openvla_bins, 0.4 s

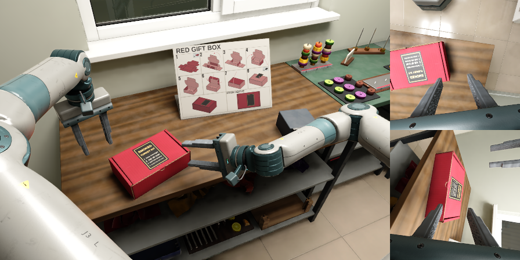R -16 75 855, -79 -1 61, -27 -90 -36, 60. L -284 42 788, -1 72 69, -79 42 -45, 60. Base. Camera 751, 0 -74 -67

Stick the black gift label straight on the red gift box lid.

done
